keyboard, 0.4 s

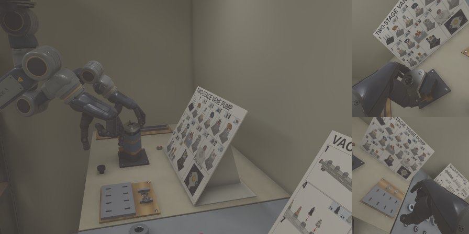R -188 257 677, -1 100 0, 97 1 23, 47, tips 15 5 125, 15 89 125, 6 43 74, -10 40 66, -22 39 60. L -188 322 1029, -2 100 7, -98 -1 -20, 81, tips 15 -3 125, 21 -99 126, 5 -98 126, -12 -94 122, -28 -96 107. Base. Camera 1308, -1 27 96, 100 2 0

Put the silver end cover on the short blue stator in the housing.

L> f9 x15
